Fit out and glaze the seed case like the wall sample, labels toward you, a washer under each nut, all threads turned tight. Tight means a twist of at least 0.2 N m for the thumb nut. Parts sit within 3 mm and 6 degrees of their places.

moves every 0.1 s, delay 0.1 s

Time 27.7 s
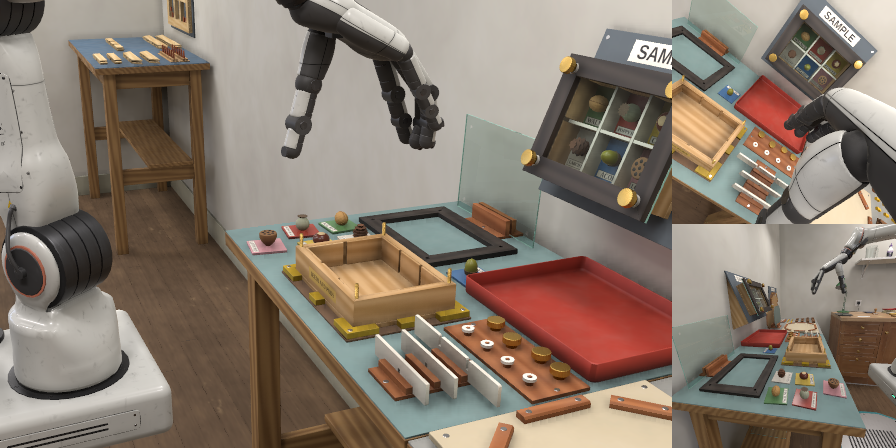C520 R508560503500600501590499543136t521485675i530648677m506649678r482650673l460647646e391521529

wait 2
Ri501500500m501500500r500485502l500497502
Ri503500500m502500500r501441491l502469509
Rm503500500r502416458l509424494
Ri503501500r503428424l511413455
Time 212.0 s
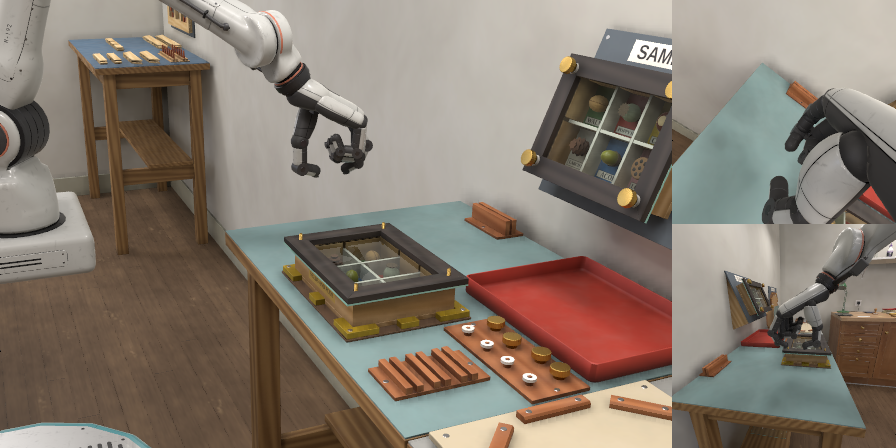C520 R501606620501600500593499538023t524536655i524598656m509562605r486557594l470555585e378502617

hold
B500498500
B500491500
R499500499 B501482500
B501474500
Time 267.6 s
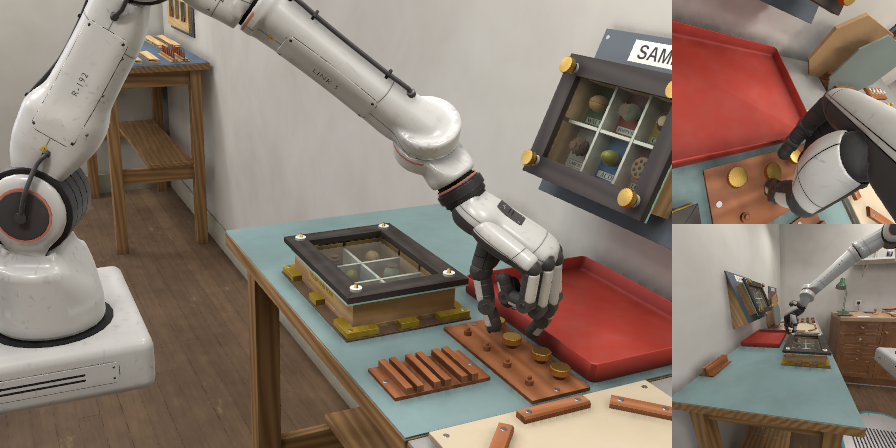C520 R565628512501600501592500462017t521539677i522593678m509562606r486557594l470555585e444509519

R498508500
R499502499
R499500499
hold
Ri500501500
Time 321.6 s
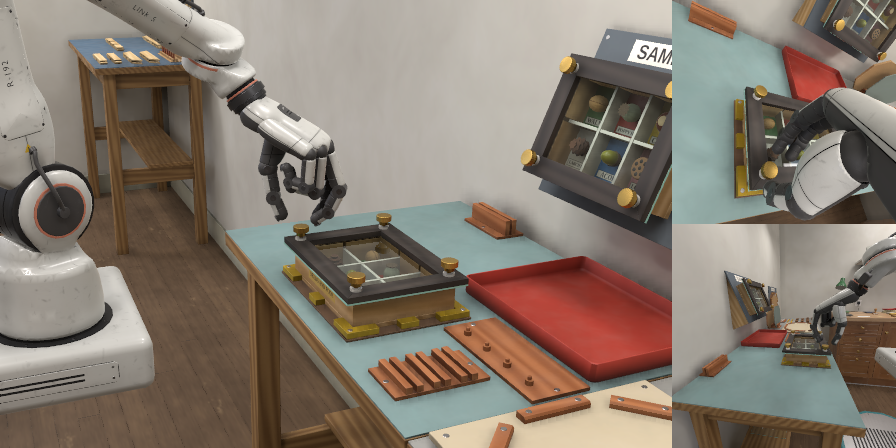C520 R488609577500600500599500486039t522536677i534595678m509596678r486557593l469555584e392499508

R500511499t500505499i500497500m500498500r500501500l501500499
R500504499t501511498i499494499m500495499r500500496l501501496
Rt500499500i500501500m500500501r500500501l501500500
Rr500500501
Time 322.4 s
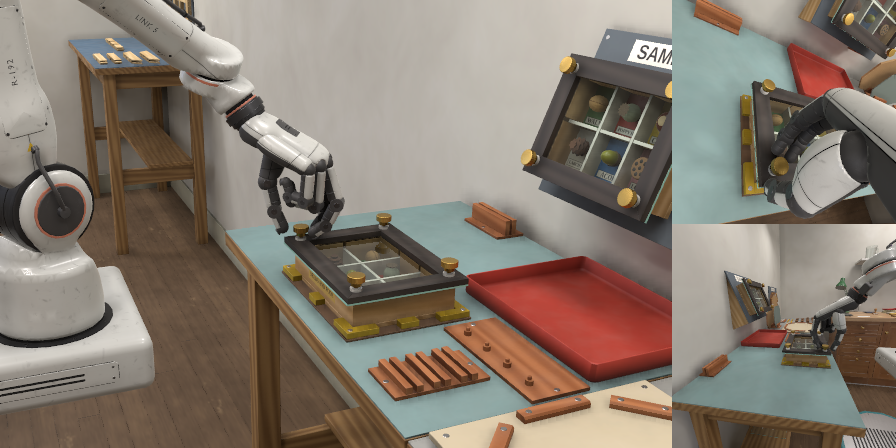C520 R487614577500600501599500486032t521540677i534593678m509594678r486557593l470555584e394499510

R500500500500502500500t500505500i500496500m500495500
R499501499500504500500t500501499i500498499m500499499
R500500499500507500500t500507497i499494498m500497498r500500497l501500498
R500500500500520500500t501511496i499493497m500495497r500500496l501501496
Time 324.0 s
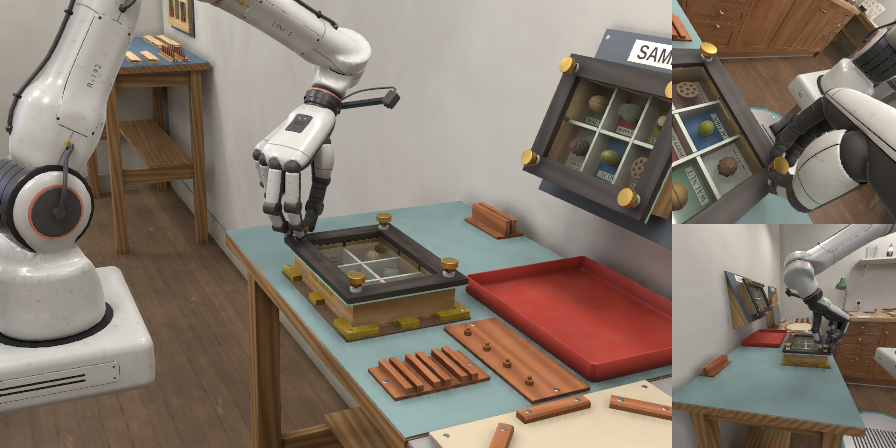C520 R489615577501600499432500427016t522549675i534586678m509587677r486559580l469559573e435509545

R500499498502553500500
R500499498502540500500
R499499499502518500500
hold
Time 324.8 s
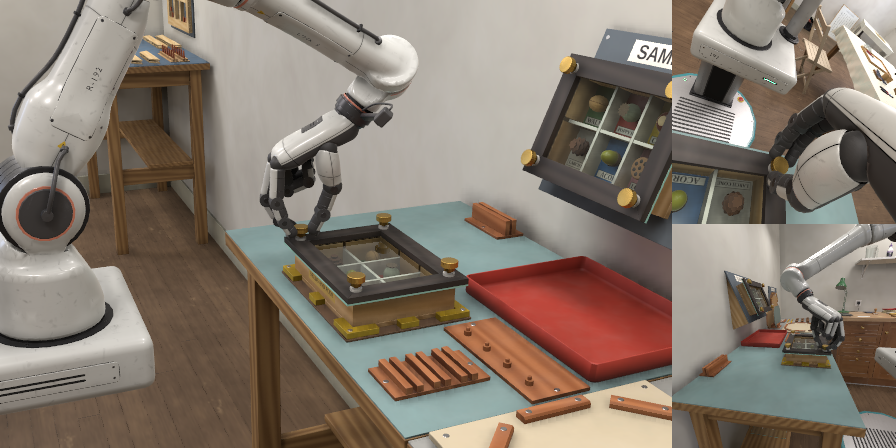C520 R489615577500600501400500497016t522549675i534586678m509586677r485560580l469559572e439509538

R499499500500495500500i500501500m500501500
R499499500500492499500t500499500i500502500m500502500
R499499499500480499500t500499500i500502500m500503500
R499499500500462500500t500498500i500502500m500503500
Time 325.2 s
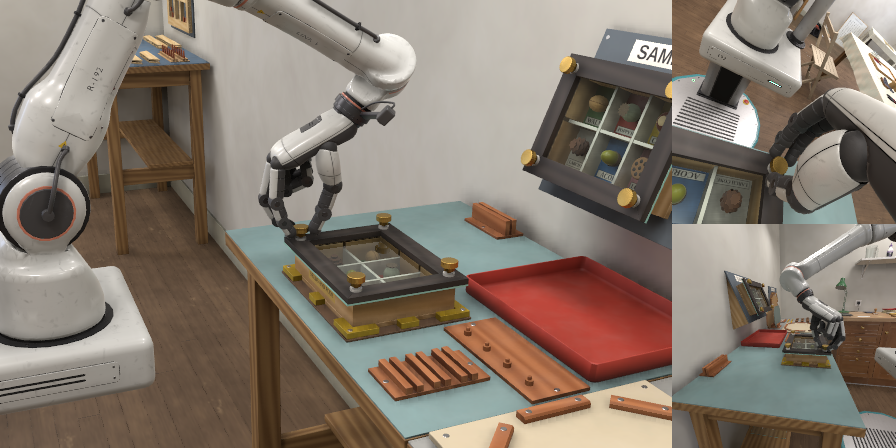C520 R489614577500600501401500487020t523547676i535588678m509588677r485560580l469559572e439509539

R499500501500450500500t500496500i500503500m500503500
R498500501499446499500m500501500
R498499500499446499500t500498500i499502500m500501500r500499501l500499501
R498498500499446500500t499498501i499502500r501500505l500498505
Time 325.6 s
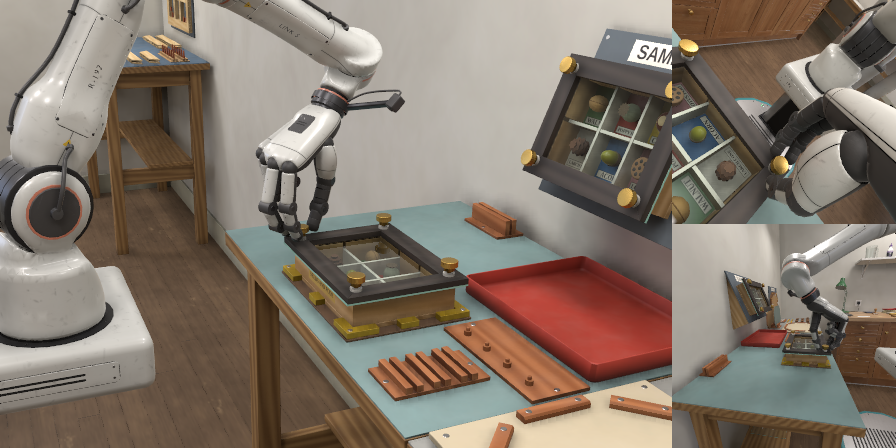C520 R489615578500600502436502424027t522543676i535591678m509591677r485560580l469559572e435509544

R498498499499445499500t499498501m500501501r501498505l500498504
R498499499499445499500t499498501m500501501r501498510l501498508
R499499499499445499500m500501501r500498507l500500505
R499498499499445499500t500499500m500501500r499499506l501500504
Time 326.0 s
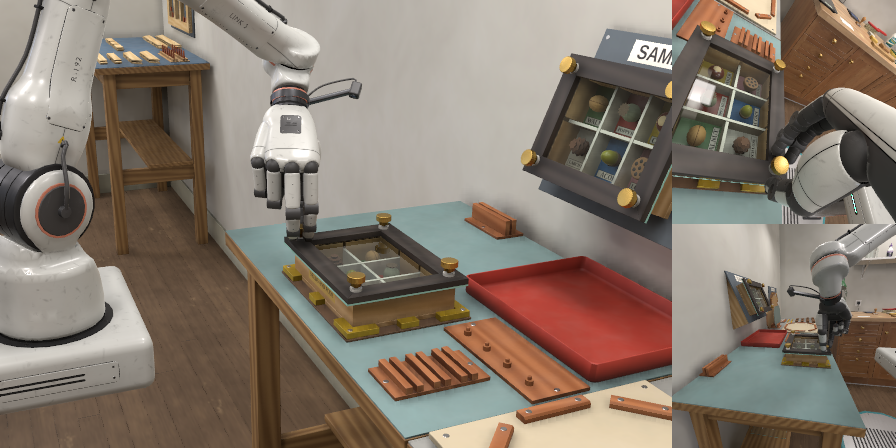C520 R488615578499600501513502401030t521541677i534593678m509592678r487558588l469556579e422504541

R498498498499446499500r499500503l501500502
R498498498500447499500r500500503l501500502
R499498498501448499500r500500502l500500502
R499498497500450499500l500499502
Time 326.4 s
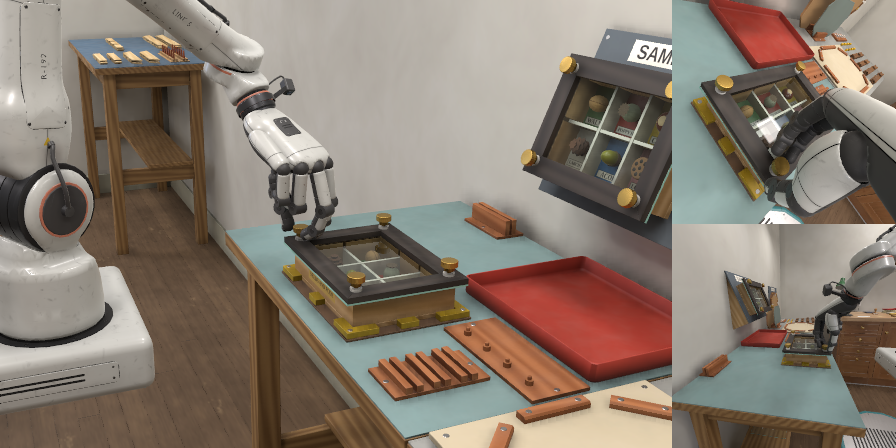C520 R488615578499600501581501442032t521540677i534593678m509593678r486557593l470557583e406499524

R499499497500458499500
R499499498501477498500l501499501
hold
R500499500500499499500
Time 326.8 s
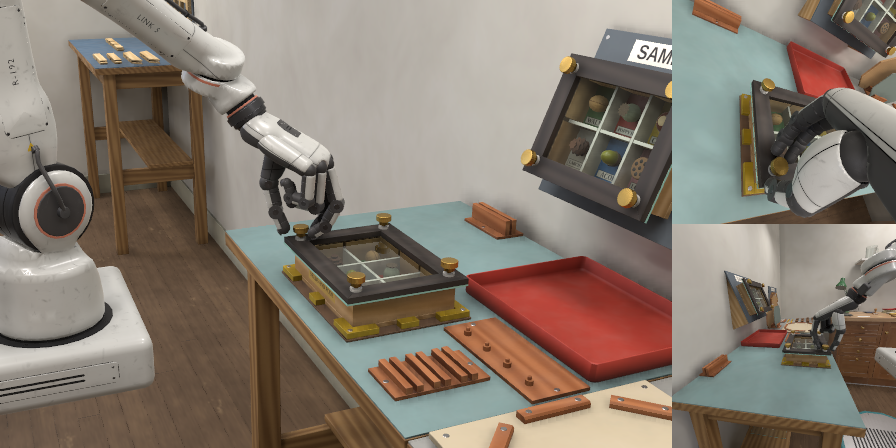C520 R488614577500600501599500486032t521540677i534593678m509593678r486557594l470556584e395499510

hold
hold
R500500499500501500500t500504500i500495500m500495500
R500501499500502500500t500505500i500494500
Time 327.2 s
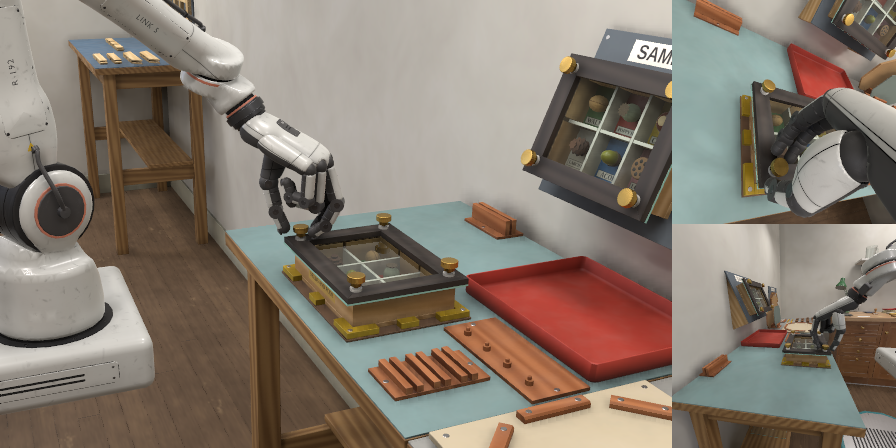C520 R488614577500600500599500486031t521540677i534593678m509593678r486557594l470556584e394499510

R500500500500502500500i500494500m500495500
R500500500500503500500t500504500i500496500m500495500
R500500499500505500500t500500499i500499500m500499500
R500500499500511500500t500505499i499497499m500497499r500500499l500500499
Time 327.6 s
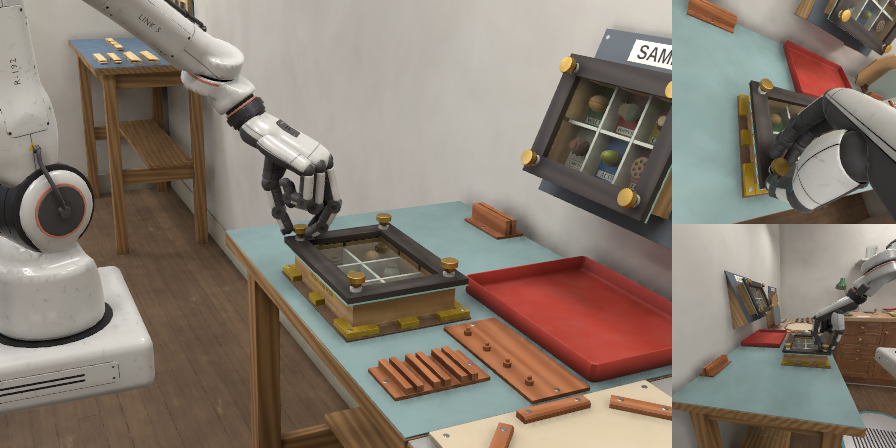C520 R488615577500600500598500482020t522546677i534586678m509587679r486557594l470556584e395499511

R500500500500527501500t501513496i498493497m500494496r500500496l500500496
R500500501500542501500t502520494i498489496m499491495l501501496
R500500501500550500500m499491496r500500496l501501496
R500499501499552500500t503519494i498489497m499491497r500500496l501501496
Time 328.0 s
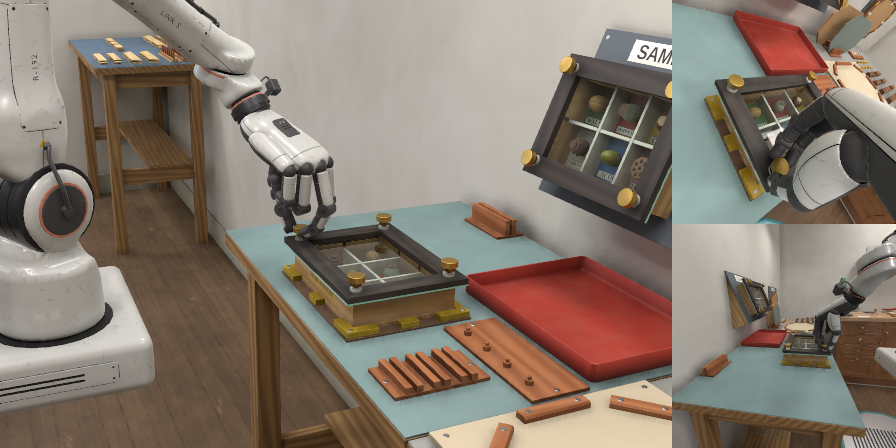C520 R488615577500600501579501439016t521549675i534586678m509586677r486557590l470556581e403498520

R501500501499554501500r500500496
R501500500500553501500r500501496l500501497
R501500500500553501500i498488496r500501496l500501497
R501500500500553502500
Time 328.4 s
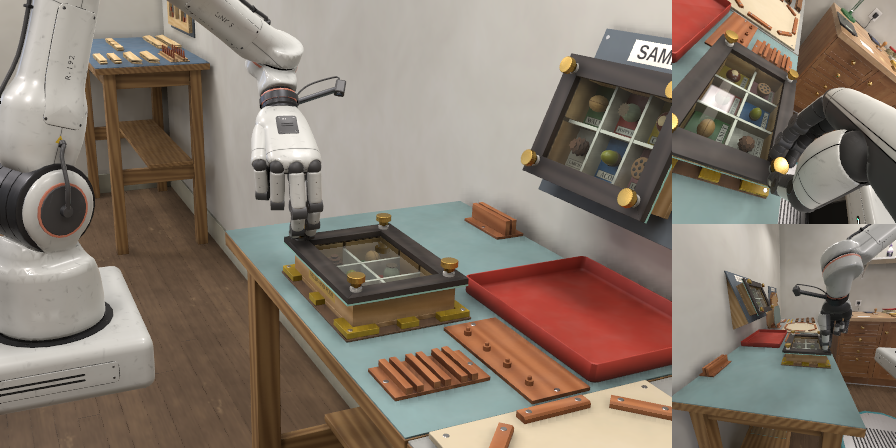C520 R488615577502600501509501400016t521549676i534586678m508586677r486557585l470557577e418502538

R501500500501553502500t503518494r500501496l500501497
R501500499501554501500
R501500499501554501500
R500500499501553501500r499502498l500501499
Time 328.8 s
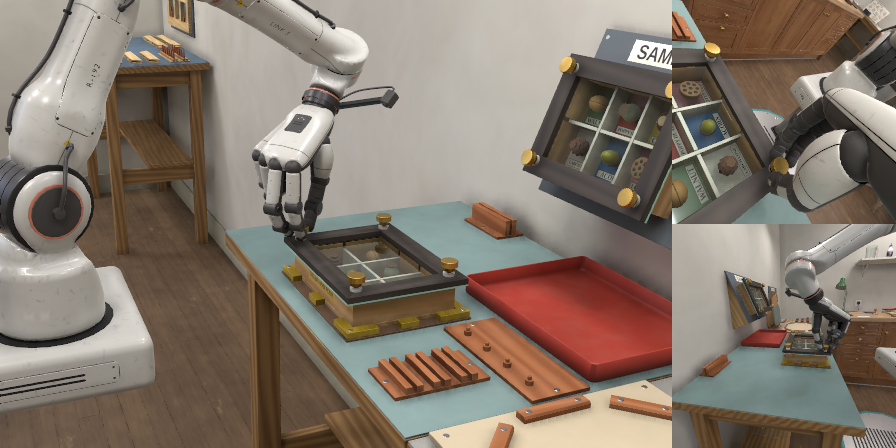C520 R489615577501600500433500425015t521549675i534586678m508586677r486558581l469559573e433508545

R500500498501553500500
R500499498502551500500
R500499498502532500500
R500499499502511500500
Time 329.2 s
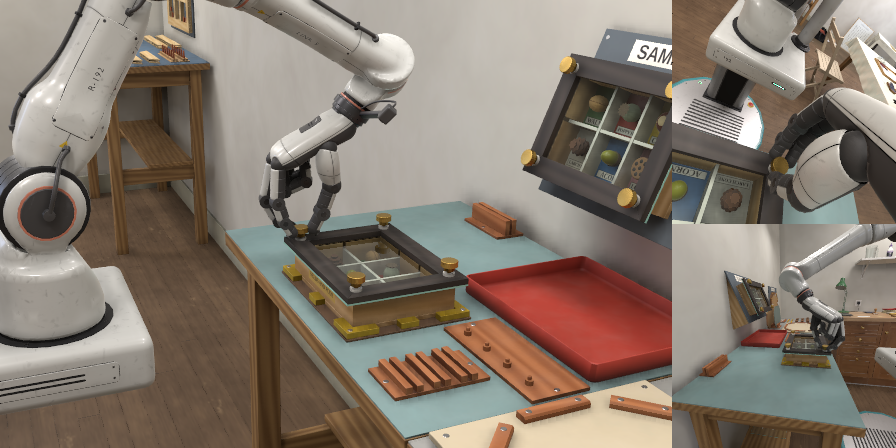C520 R489615577500600499400500493015t521549675i534586678m508585677r486560580l469560572e439510540

R499499500501501500500
hold
Rt502514496i498490497m500493498r500501499
R499499500501498500500t501505499i499496499m500498499
R499499499501497500500t500499500i500501500m500501500r500499500
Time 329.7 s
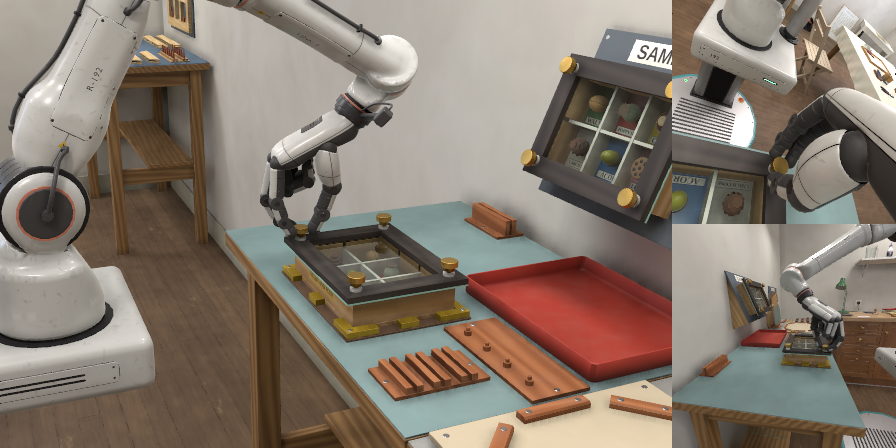C520 R489615577500600500400500497016t521549676i534586678m508585677r486560580l469560572e439509538

R499499500500495499500t500499500i500501500r500499500
R499499500500490499500t500499500i500502500m500502500
R499499500500473500500t500498500i500502500m500503500
R499500500500456500500t500496500i500505500m500505500r500500501l500499501
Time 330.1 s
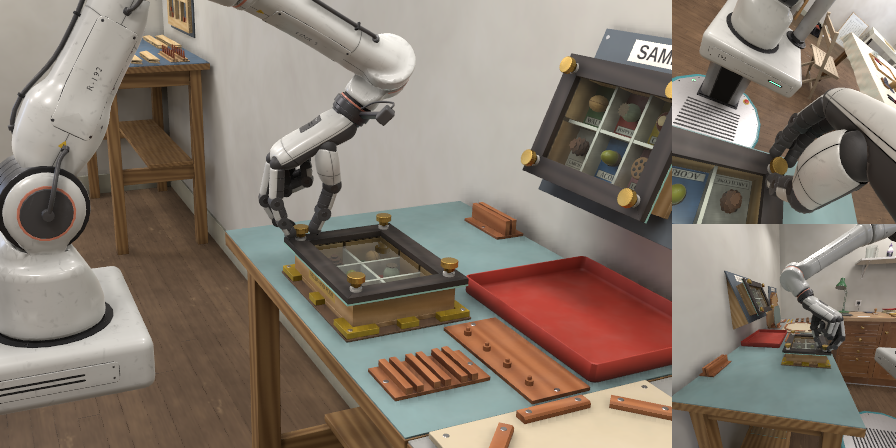C520 R489614577500600501401500488020t522546676i534588679m508587677r486559580l469560572e439509539

R499500501499448499500t499494500r500499502l501497504
R499499501499446499500m500503500r500498508l502496506
R499499500499446500500i499501499l501498507
R498499499499445500500t500499500m501501500
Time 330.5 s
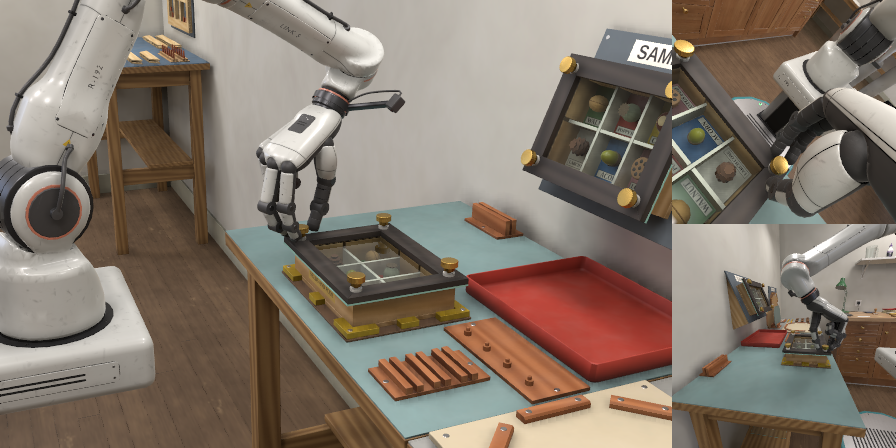C520 R489615578500600502434501425030t521541676i534593679m508592678r486558583l469557576e434509545

R498499499499446499500r500500503l500500503
R498498499499446499500r500500503l501500502
R498498499499446499500r500500503l501500502
R499498499500446499500r500500503l501500503
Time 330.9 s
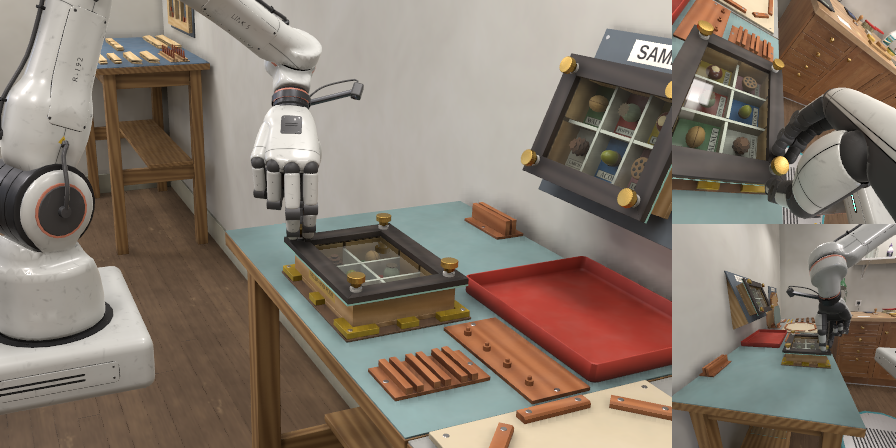C520 R488615578499600501511501401032t521540676i533593678m509593678r486557589l469556581e421503540

R499498498500446499500r500500503
R499498497500446499500r500500503
R499499498501449499500
R499499498501451499500
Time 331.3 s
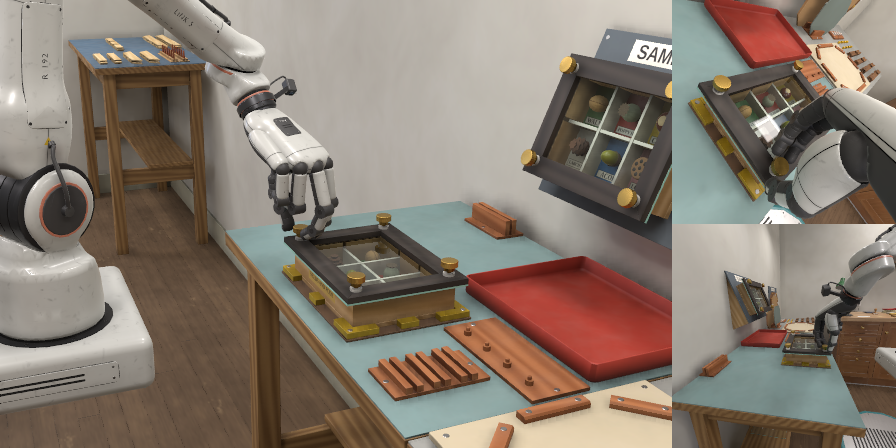C520 R488615577499600500580501440032t521540676i533593678m509593678r486557593l470556584e405498522

R499498498501465499500
R499498498
R500499499501498499500
hold
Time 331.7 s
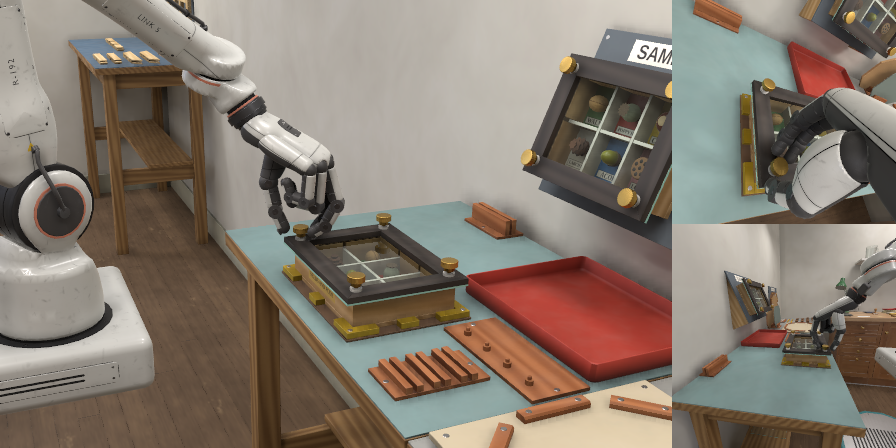C520 R488614577499600500599501486032t521540676i533593678m509593678r486557594l470556584e394499510

R500500499500500499500i500501500
Rt500503500i500495500m500496500
R500500500500502500500i500491500
Rt500503500i500495500m500496500
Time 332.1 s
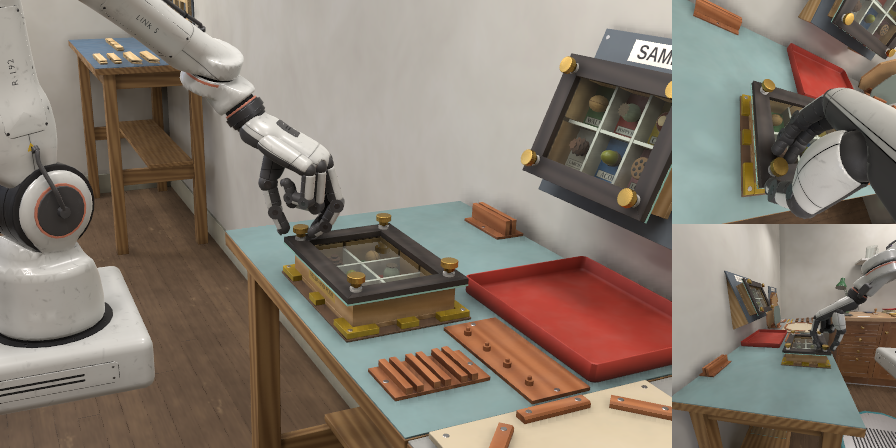C520 R488615577500600500599500486031t521540676i533593678m509592678r486557594l470556584e394499510

R500500500500502500500t500503500i500496500m500496500
R500500499500505500500i500501500m500496500
R500500499500508500500t500503500m500501500
R500500500500521500500t500503501m500501500
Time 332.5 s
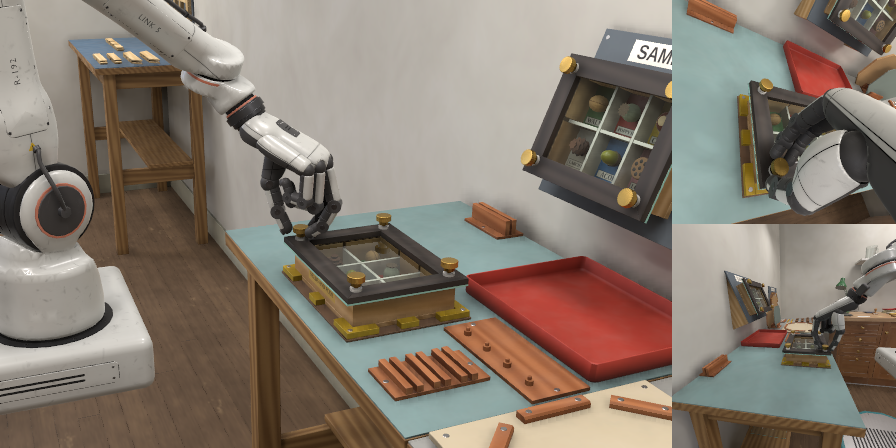C520 R488615577500600500598500481022t521544676i534587678m509588678r486557594l470556584e395499511

R500500501500539500500t500503500
R500500501500549501500t501503499i500498499m499496499r500500499
R501501501500553501500t501511496i499494498m499492497r500500496l500500497
R501501501499553501500t502519493i498490497m499488495l501500496
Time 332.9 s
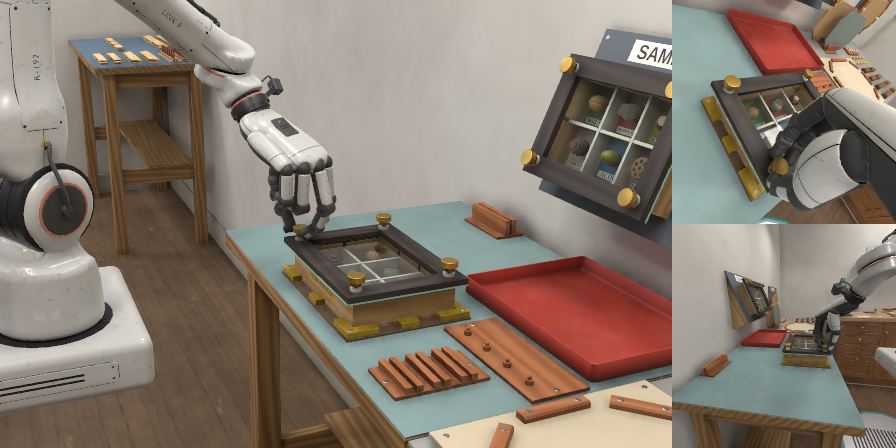C520 R488614577501600501576500435020t521547676i534588678m509589678r486557594l470556584e405498523

R501501500499553501500m500490496r500500496
R501501500500553501500i498490497m500490496r500500496l501501496
R501500499500553502500r500500496
R501500499500554502500r500501496l501501497
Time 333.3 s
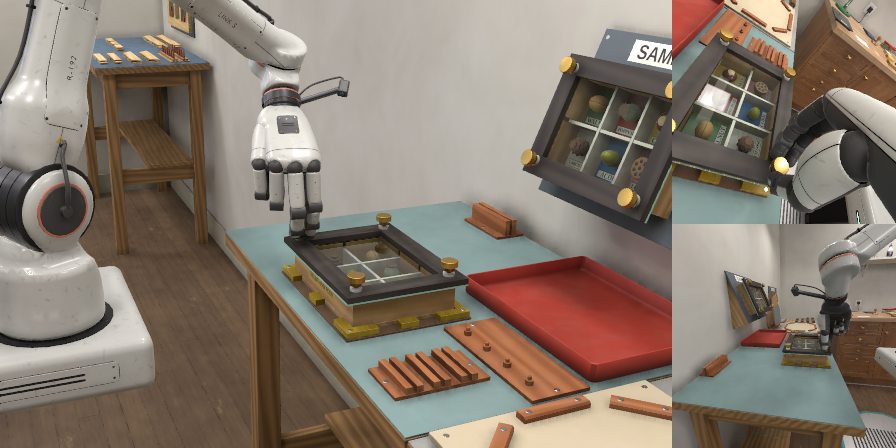C520 R488615578502600501505501400016t521549675i534586677m509587677r486557589l470556580e421503540

R500500499501553501500r499501496l500501497
R500500499501552501500
R500500499501552501500r499501496l500501497
R500500498501553501500
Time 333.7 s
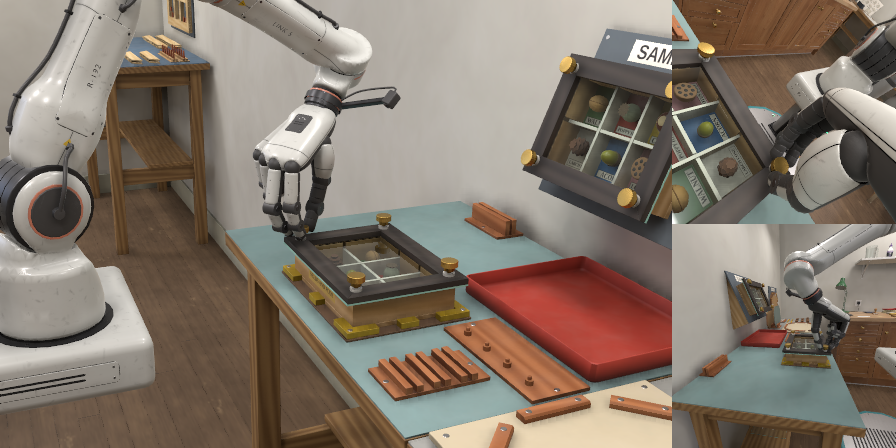C520 R489615577501600500430500428016t522549675i534586677m509586677r486558584l470558576e435509545

R499500498501553500500r500501497l500501497
R499500499502538500500
R499500499502516500500t501517495r500502498
hold
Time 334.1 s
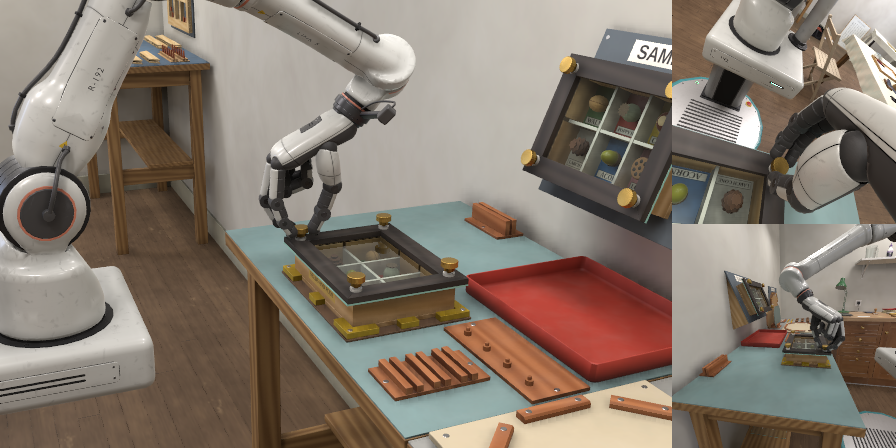C520 R489615577500600499400500494016t522549675i534586677m509586677r486558580l469559573e440509539

hold
Rt500512496i499494498m500494497
R499500500501497500500t500504499i500498499m500498499
R499500500500494500500t500499500i500501500m500501500r500499500
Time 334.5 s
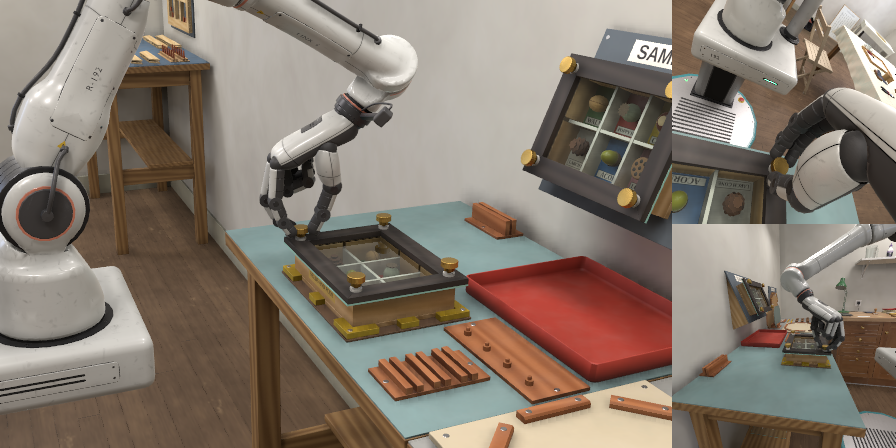C520 R489615577500600500400500496016t522548675i534586677m509586677r486560580l469559572e439509538

R499500500500488500500t500499500i500501500m500501500
R499500500500471499500t500498500i499502500m500502500
R499500501500454499500t500498500i500502500m500503500
R499499501500446500500t500497500i500503500m500503500
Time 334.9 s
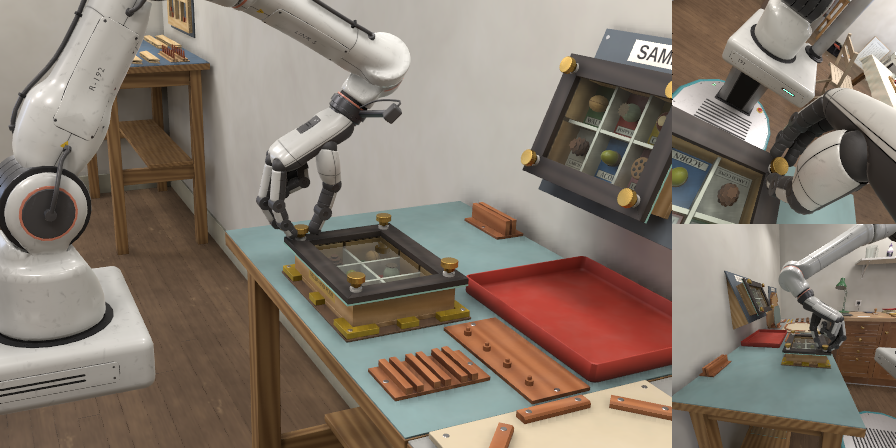C520 R489615577500600501406501466021t522546676i534588677m509588677r486559580l469559572e439510541

R499499500499445500500t500498500i500503500
R499499500499445499500
R499499500499445499500t500499500i500501500m500501500r500499503l501498503
R499498499499445499500t499498500m500502500r500498509l500498505
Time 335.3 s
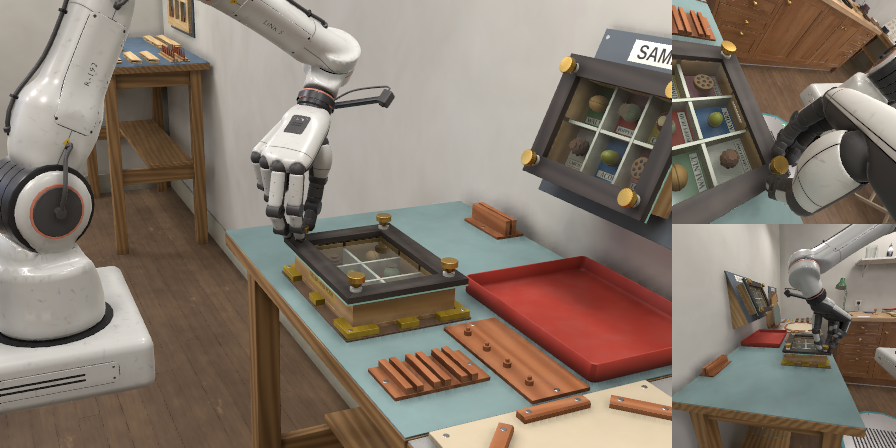C520 R488615578500600502462502408026t522544676i534592677m509591677r486559580l469559572e431508545

R499498499499445499500t499497501i500501501l501496506
R498497499499445499500r500499505l501499507
R498497499499445499500r500500503l501499505
R499497498500445499500t500499500r500500503l500501504
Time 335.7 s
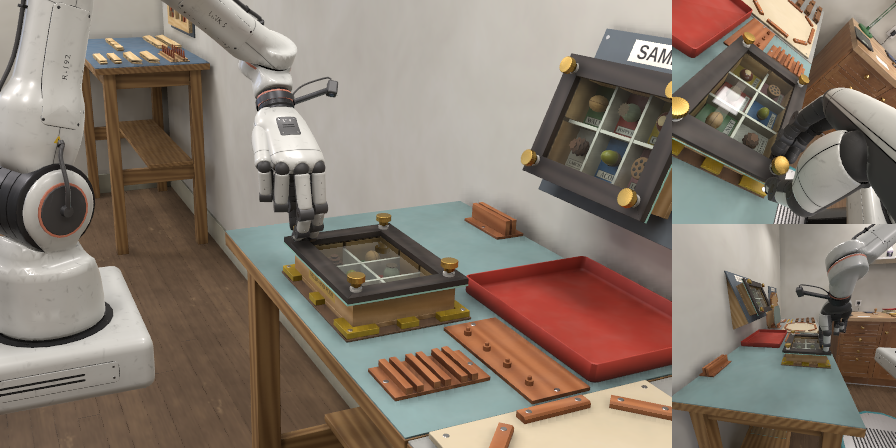C520 R488615578499600501542501409031t521541677i534593678m509593677r486557588l470555580e416501536

R500498498500446499500l500500503
R499498498500447499500r500500503
R499498498500450499500r500500503
R499498498500467498500
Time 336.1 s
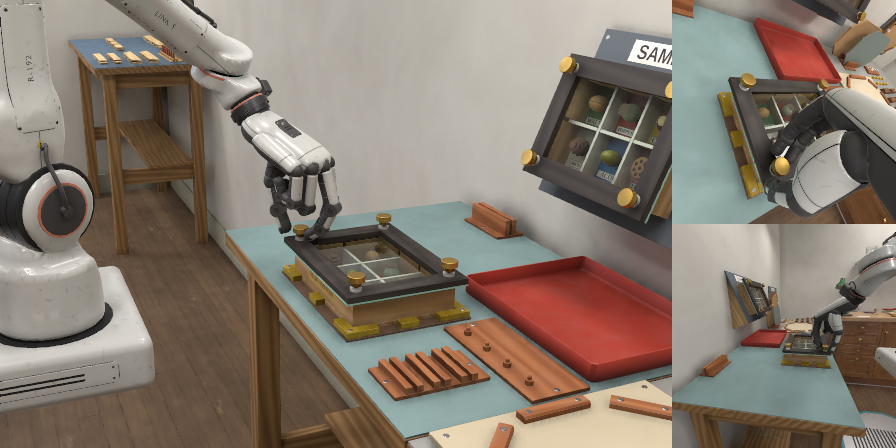C520 R488615577498600500594502467032t521540676i534593678m509593677r486557592l469556584e401498517

hold
R500498500501497499500
hold
hold
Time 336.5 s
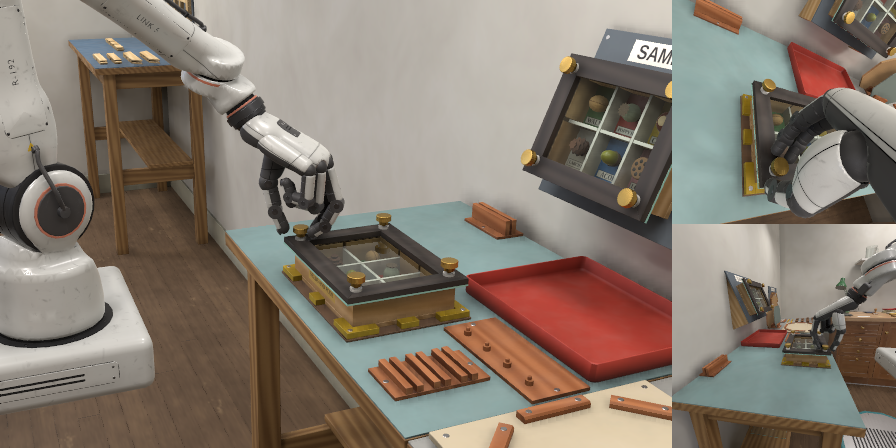C520 R488614577500600501599501486032t521540676i534593678m509593677r486557594l470556584e394499510

R500500499500501499500t500501500i500497499m500499500
R501501499t500505500i500494499m500496500
R501501499499502500500i500495500
R500500500499503501500t500504500i500497500m500496500
